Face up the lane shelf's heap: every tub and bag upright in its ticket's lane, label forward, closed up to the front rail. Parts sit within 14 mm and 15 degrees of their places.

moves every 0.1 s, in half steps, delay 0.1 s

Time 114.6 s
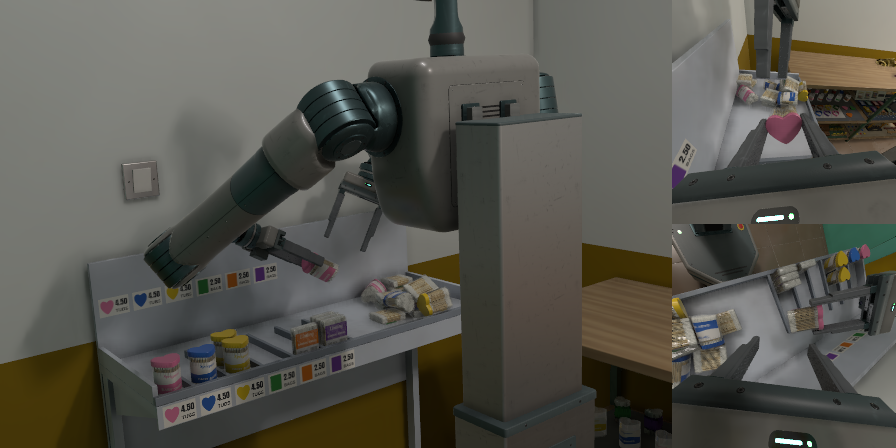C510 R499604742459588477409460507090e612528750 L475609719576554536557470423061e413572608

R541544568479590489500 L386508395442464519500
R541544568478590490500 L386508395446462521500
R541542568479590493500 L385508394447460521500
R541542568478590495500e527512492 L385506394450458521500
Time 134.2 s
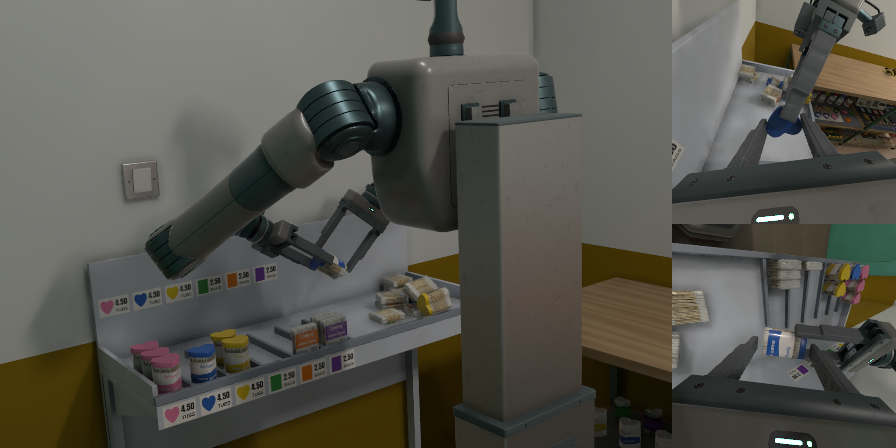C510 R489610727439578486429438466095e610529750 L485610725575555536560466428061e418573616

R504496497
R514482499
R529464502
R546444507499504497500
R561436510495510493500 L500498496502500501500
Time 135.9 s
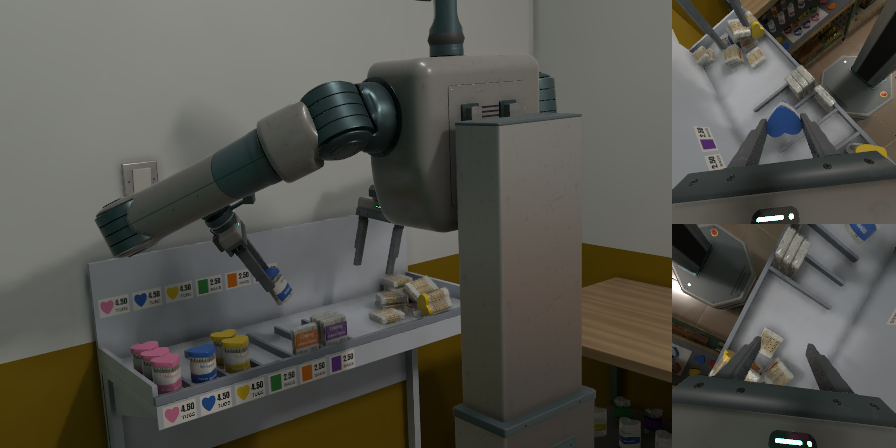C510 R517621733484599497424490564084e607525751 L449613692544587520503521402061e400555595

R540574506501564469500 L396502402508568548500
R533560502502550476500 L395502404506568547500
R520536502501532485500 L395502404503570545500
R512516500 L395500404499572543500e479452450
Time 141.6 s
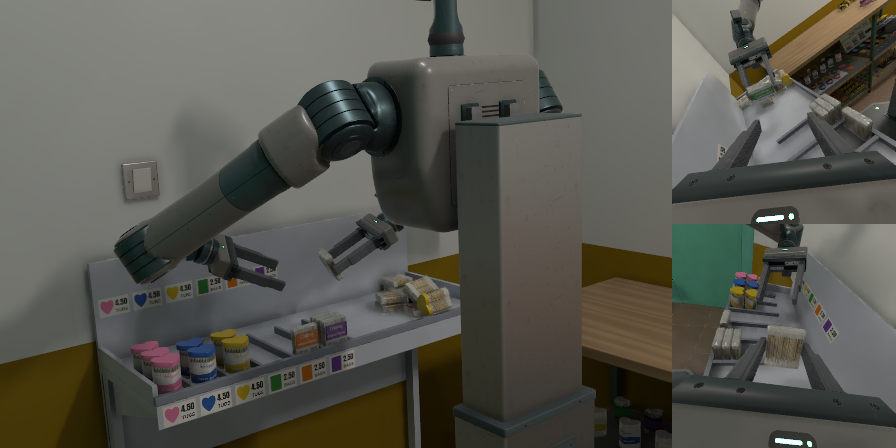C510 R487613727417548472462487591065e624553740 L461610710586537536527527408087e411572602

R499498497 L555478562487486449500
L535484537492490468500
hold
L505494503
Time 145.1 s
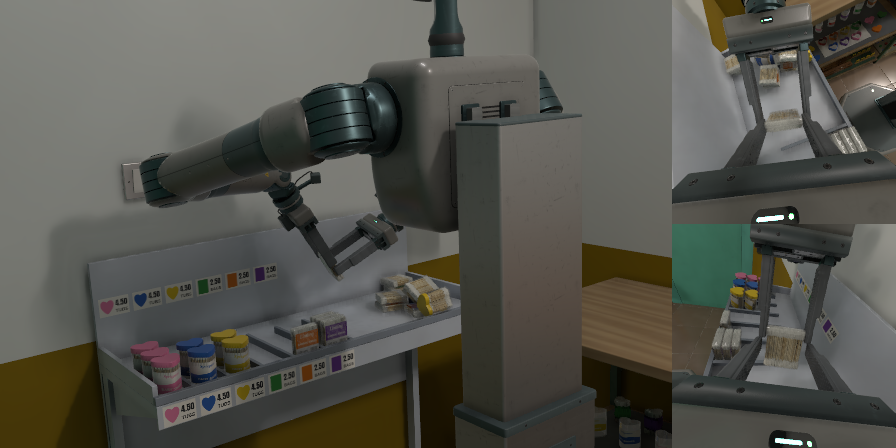C510 R487613727417548472462487591081e624553740 L487609726543585530538513408066e412541635

R502498496
R518488501
R536478508
R564466516505498498500
R583460523512494495500 L501498494500498500500
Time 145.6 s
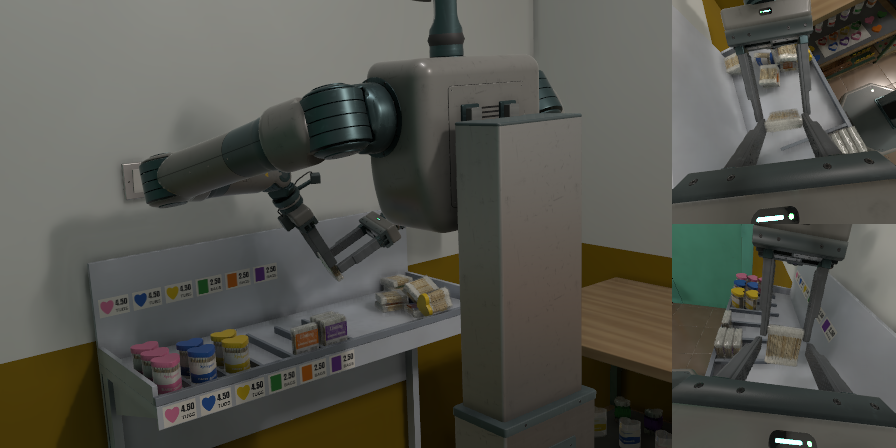C510 R492610729417548472462487591081e629552739 L487609726543585530538513408066e412541635

R589470521527486488500e557436499 L495498484495490502500
R583486520542480482512 L486500467487478500500
R573504517557472474500 L471504445476460498500
R567516516565466469500 L459508425467444498500
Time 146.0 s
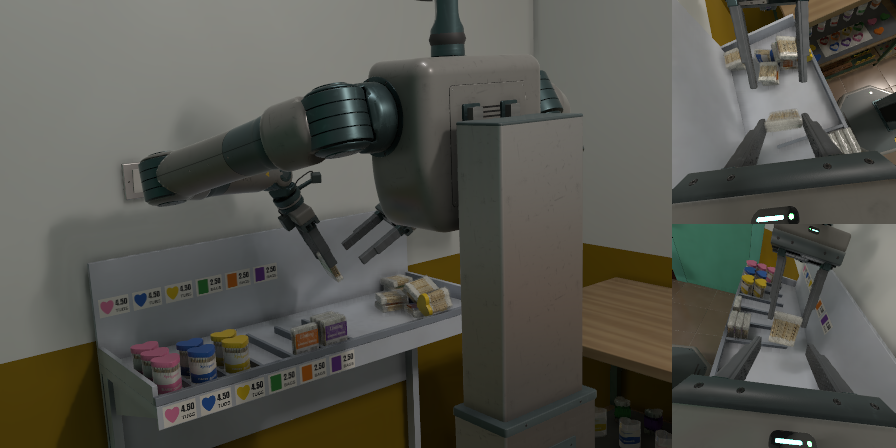C510 R505607733424560476452473583093e638541739 L485609723540587529547508412066e411540633

R565520515567460466500 L450508411460432499500
R565522515565458465500 L450508404459426500500
R566522517561454463500 L449508402459424500500
R567522518559452459500 L450508400460422503500e474482461
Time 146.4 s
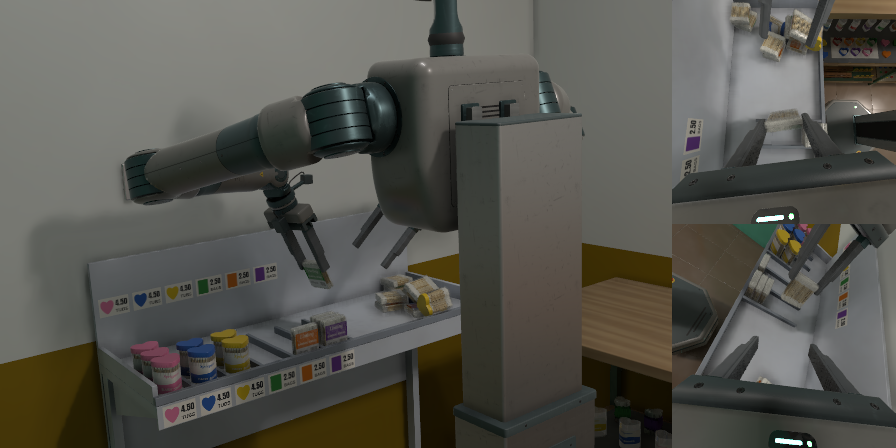C510 R516611735441580486429458557093e638534741 L477610709530592523577491436066e406538626

R567520518555448457500 L448508399463420505500e473480458
R568520517552446455500 L447508401465420506500
R567518516547444455500e456470522 L448508399468418508500
R568516514544444453500 L448508399470418509500
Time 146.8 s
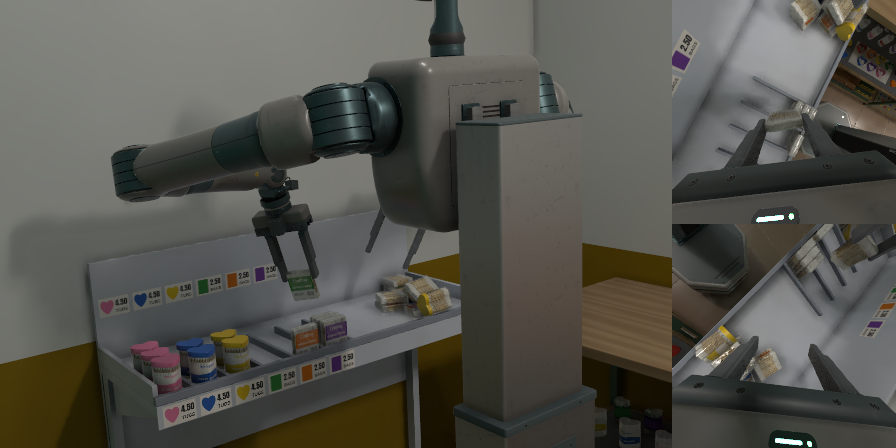C510 R527615739464593498409465521093e634530744 L469612693519597515596484478066e402536618

R568514517538442450500 L448508399472418510500
R569514515533442447500 L448508399474418511500
R568514517530440446500 L449508402477418513500
R565512515525442445500 L451506405478420515500
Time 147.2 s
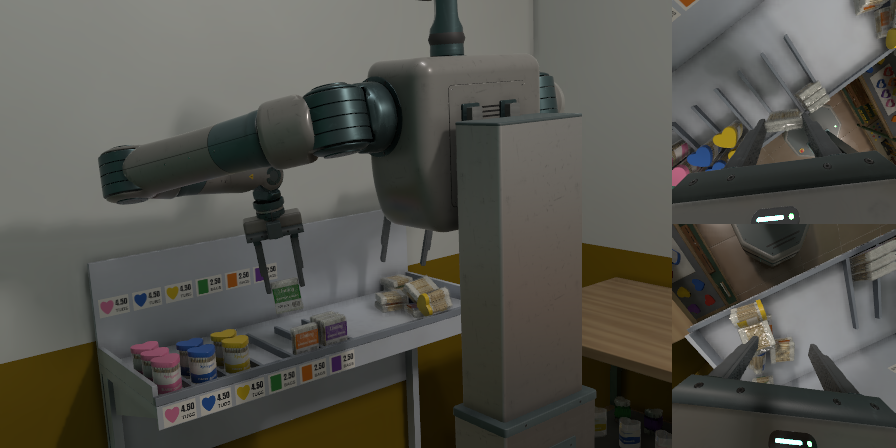C510 R538617742490599510402491485093e626526747 L461614677509599507596490525066e398535610

R557510513520450451500 L458506418483430514500
R545506509515462460500 L467504434487444511500
R529502505509476475500 L480502457492466507500e494494485
Le497494496
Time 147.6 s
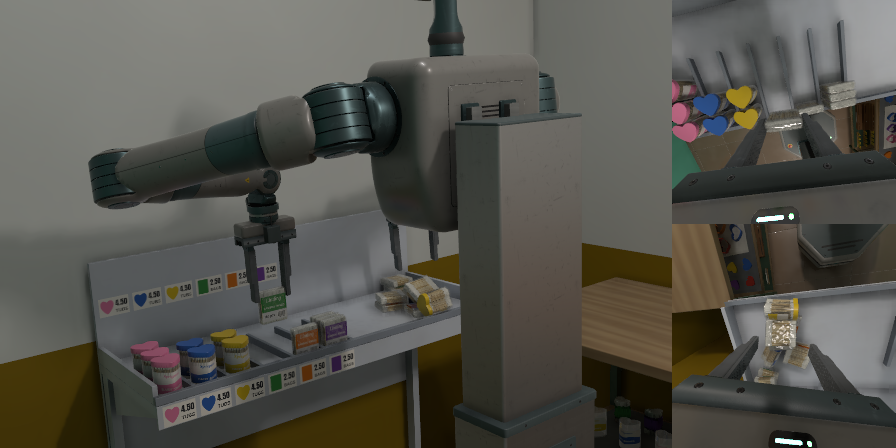C510 R546619744509598519409516462093e618524749 L455615666501600501582499557066e396536604

L498498492
R503498499 L501498498499498502500
hold
L501498498
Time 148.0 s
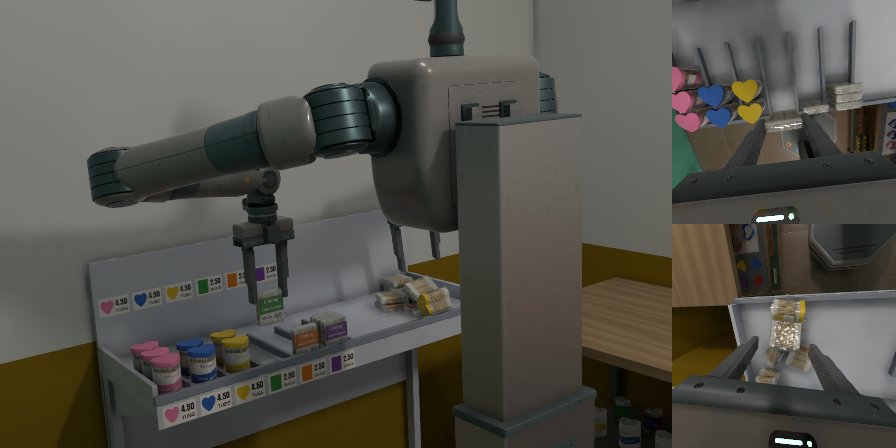C510 R546619744511597520410518460093e617524749 L455615665500600500581500559066e396535605

hold
R501508498501498503500 L500510496
R503524499501496503500 L502530492504500502500
R504546500500494504500e504518497 L503558490
R507566504500494504500 L503584490
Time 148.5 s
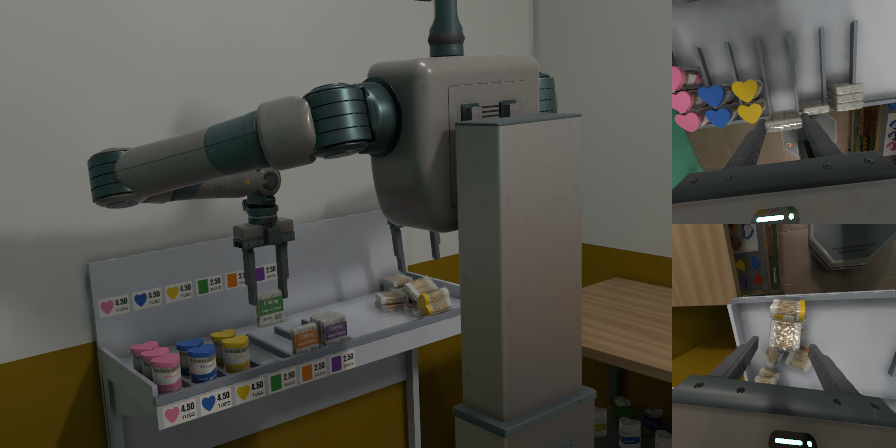C510 R546621744509597520410517459093e618526749 L455617665499600500581500559066e397538604

R507576508 L502596492504500502500
R506574510 L504596493
R504562509 L504578493
R503544506 L505560491e510530499
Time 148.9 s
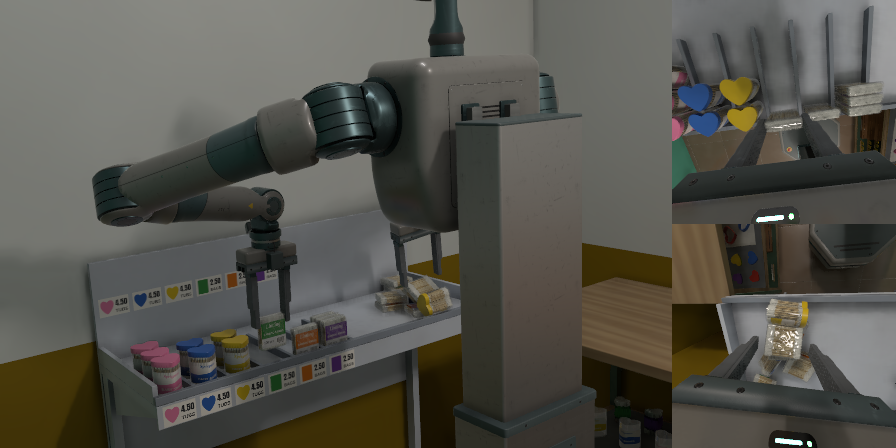C510 R547632746507598520411516457093e618531748 L455632664499600502581500559066e399547603

R504528505500500500497 L506540489
L506522489
R503504499500500500497 L507510490
L504504493
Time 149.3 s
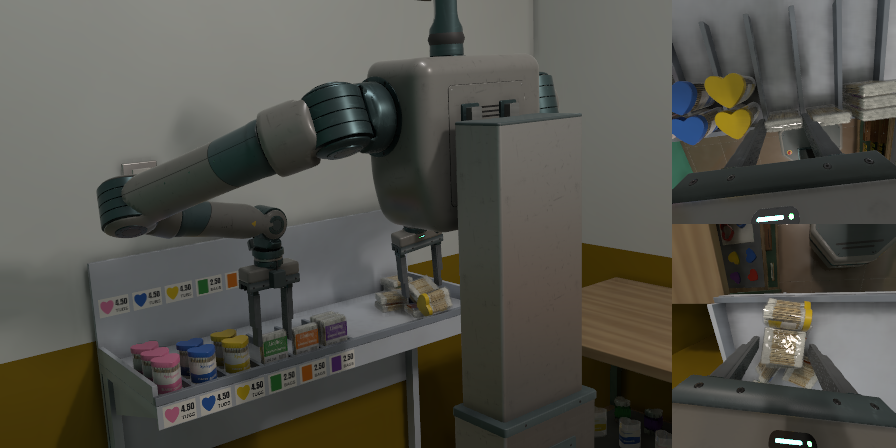C510 R548637747508598520411516457088e617533748 L456639663498600502581500559066e400549602

R499498497500500500497 L503502495500500500506
hold
R499498497500500500497
R501498498
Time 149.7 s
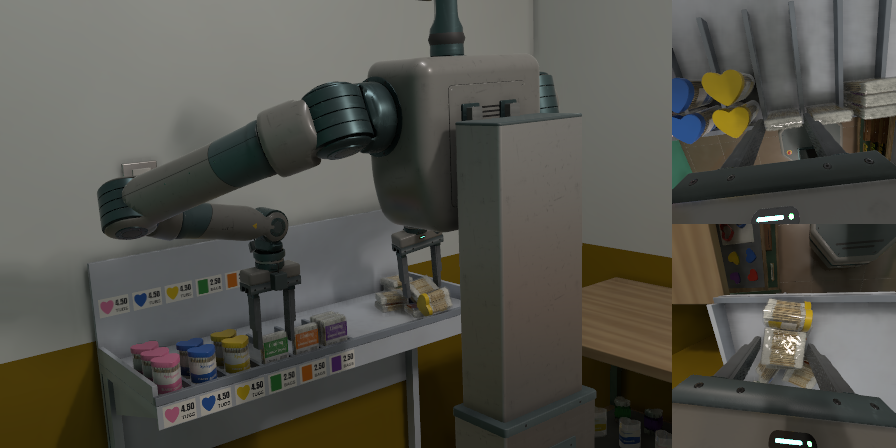C510 R548638747508598520411516457082e617533748 L456639662498600502581500559072e400550602

R501498498502500501497
hold
R501498498500500500497
hold
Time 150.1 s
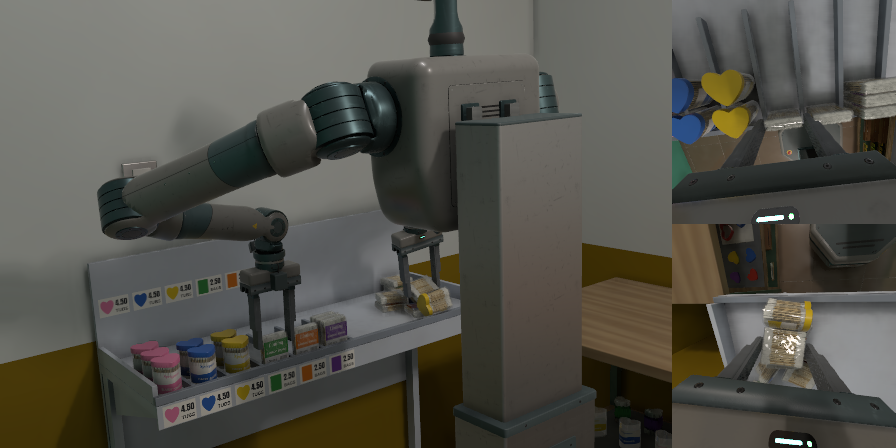C510 R548638747507598521411516457076e617533748 L456639662498600502581500559072e400550602

R501498498500500500497
hold
R499496497500500500497 L501492498
R501492498 L501482498
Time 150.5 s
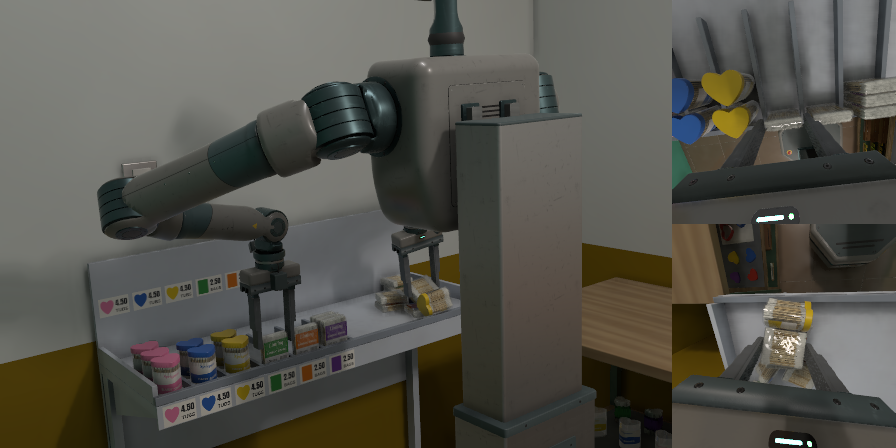C510 R548638747507598520411516457075e617533748 L456639662498600502581500559072e400550602

R500482496500500500497 L501462498500502500500
R500466496 L500440500501502498500
R498450492499504502500 L504426509507508495500
R491436491497510505500 L510422524516518488500
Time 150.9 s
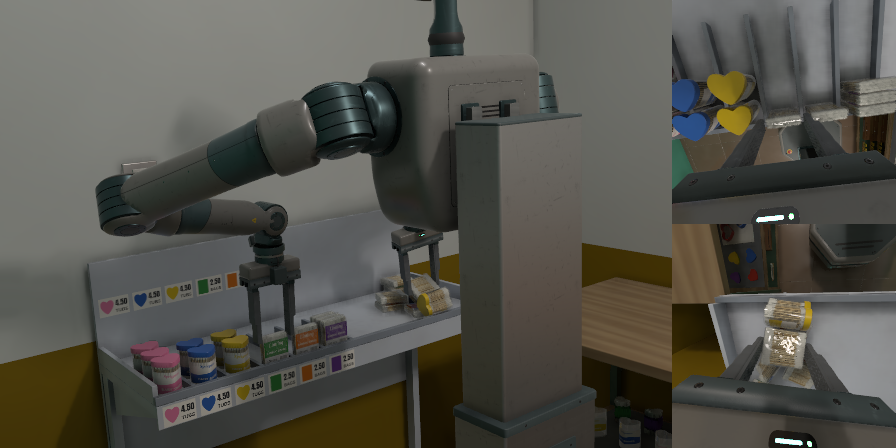C510 R548635747507598520411516457075e618531748 L456633662499600502581500558072e398546602

R480438487492524511500 L519434545528532481500e481466467
R467450485488544518500 L526454564541546475500e480478448
R456468481482562524500 L532468579553554470500
R447482480479574530500 L535478587560558469500
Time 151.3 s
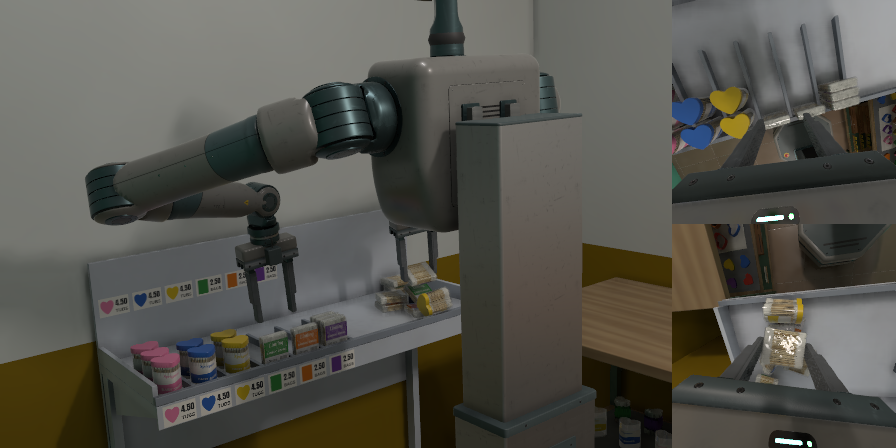C510 R544626745503599515405508470075e621528748 L459623670511598517589483541072e396542595

R441490479476580532500e512514495 L535478590566558470500
R441492479473582533500e513518493 L535476590571556475500
R441490479469582531500e513518493 L535476587576552478500
R442490477467582528500e510522494 L535474587579550481500e503518481
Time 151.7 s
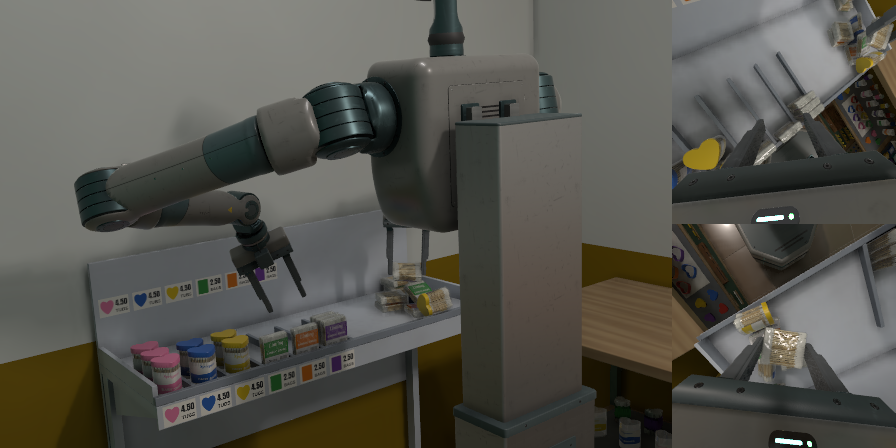C510 R535624742490599503402490514075e623531747 L465620684535584542592461501072e395544587

R447492480467574523500 L530476578574542486514e501502503
R456492485471558516500 L522478564562530490500e500492521
R466494488475544512500 L516482550551520494500e503500520
R472494489479536509500 L512486541543516496500e511532504
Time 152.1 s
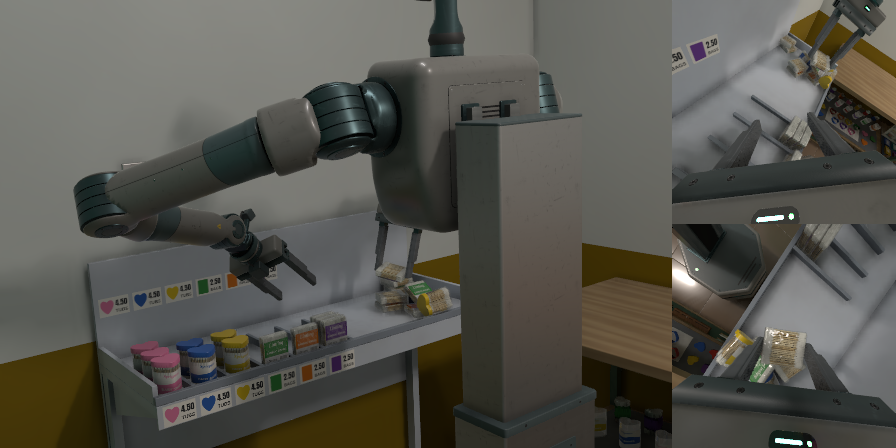C510 R527623739477597492417485553075e624534746 L469616697553560560585460465086e395544587

R474494488480534507500 L512486536539514496500e525576484
R473494487479538509500 L516484538542514498500
R470492488476542510500 L517482539548514496500
R466494486474546511500 L518480542552514496500
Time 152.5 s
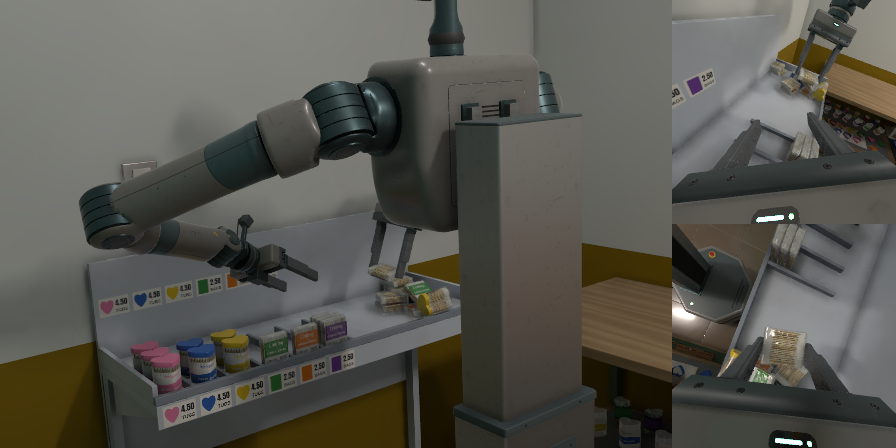C510 R522622737471595486430489570075e624536746 L471614703559545567581468450086e400558584

R462492486467550510500 L516480543552514496500
R454490484459558509500 L515480540549512497500
R448490483449564506500 L511484531540508497500
R443488480441568504500 L506490519526504498500
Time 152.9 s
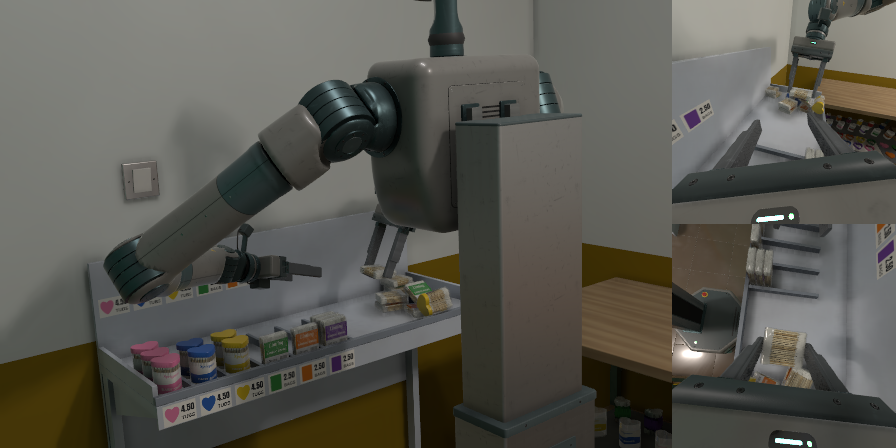C510 R516621735461589478453501588075e624539745 L474612710566525571575482437086e413580580

R441486479439570503500
R441486479437568502500
R443486480436566500500e481528497
R443486480434564496500
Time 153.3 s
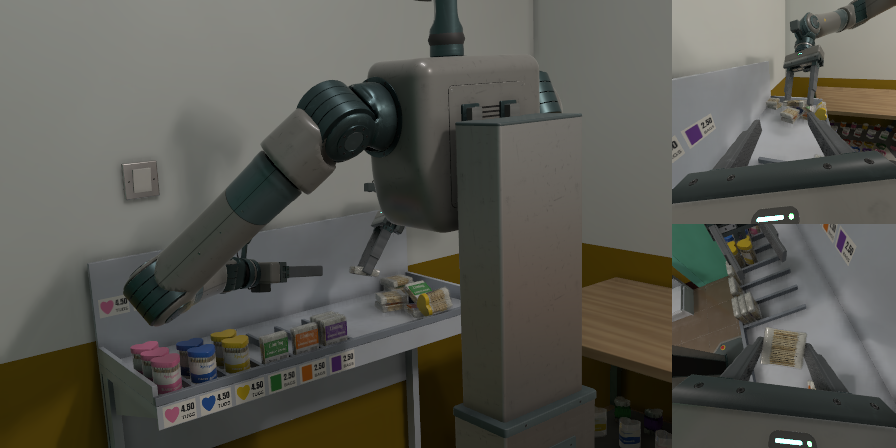C510 R506620732449579466489533594075e622544744 L474611712567519572575486435086e416584580

R443484480429560493500
R443484480425556491500
R444486481424552488500
R444486481426550489500
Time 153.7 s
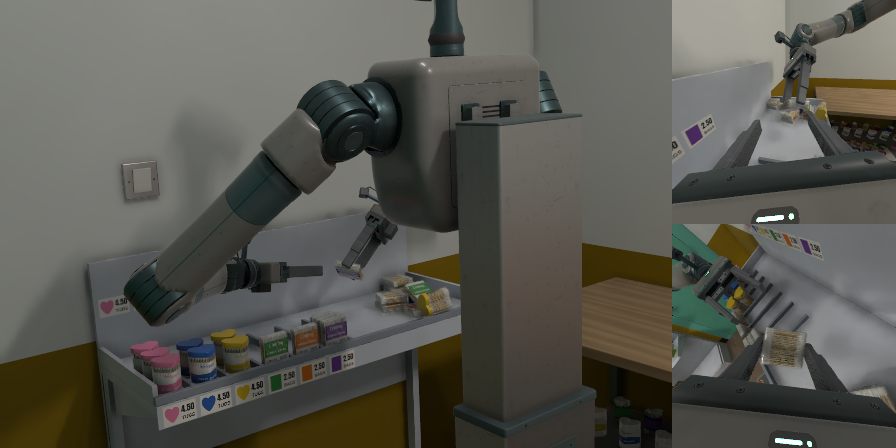C510 R497618729439566456520566572075e618550743 L474611712566519572575487435086e416584580

R450486484432546491500
R458486486443538492500
R471490491460526494500
hold
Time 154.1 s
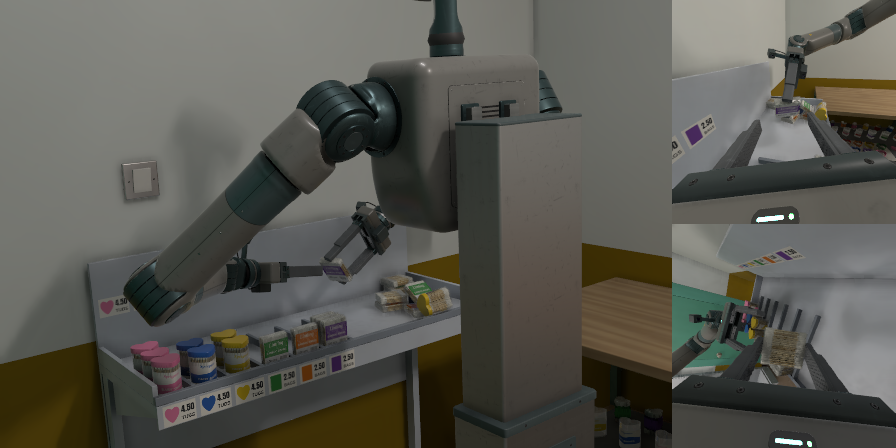C510 R489616727431553450538585537075e615555742 L474611712566519572575487435086e416584580

R493496496491506500500
hold
R501498498500502500500
hold
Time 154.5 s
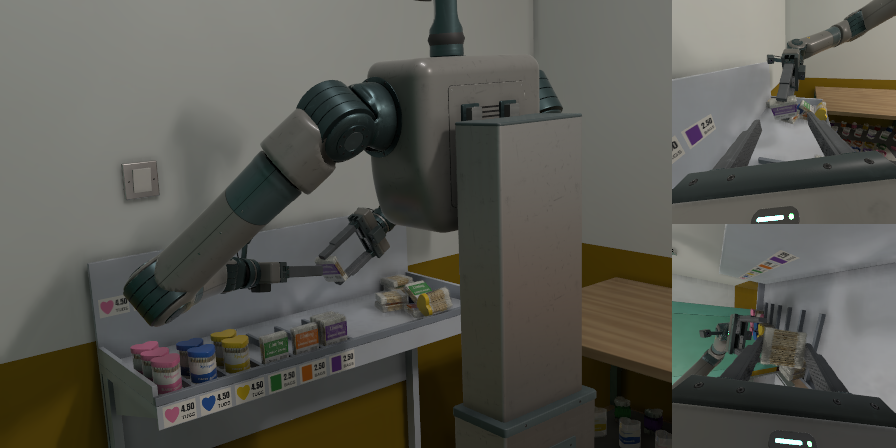C510 R487616727430550449540587529075e614556741 L474611712566519572575487435086e416584580

R502498496
hold
L503496499499500502500
L505492503493502508500
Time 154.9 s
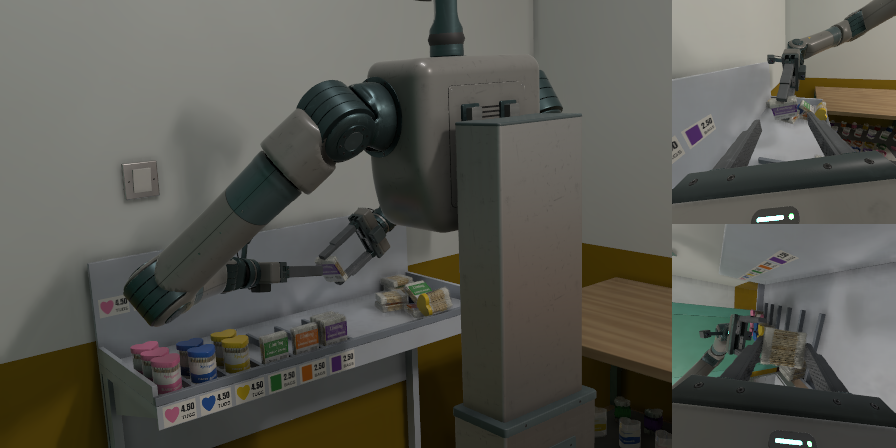C510 R487616727429550450541587529075e615556741 L474611712566519572575487435086e416584580

L510486507485502515500
L511478513476504523500e432396566
L514470517468506530500e429372584
L516464518460508535500e438366601
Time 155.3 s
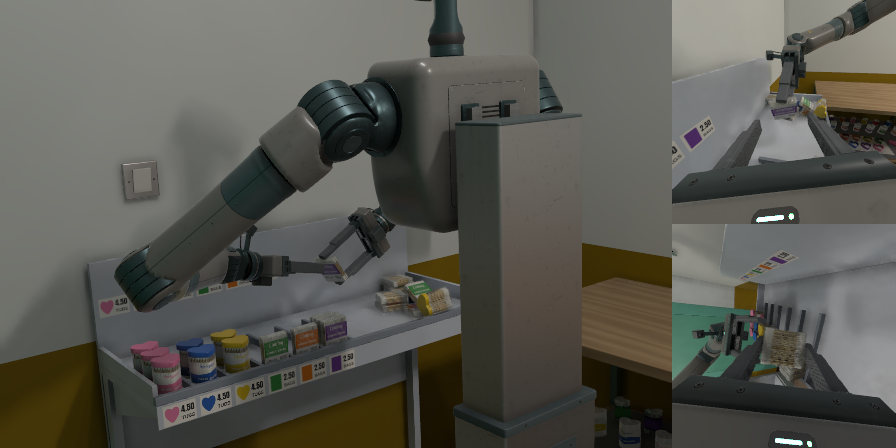C510 R487616727429550450541587529075e615556741 L476609714566530569575487435086e407571588

L515460519455508541500e455364617
L514458521451506544500e475370630
L513454523449506547500
L509456521450504546500
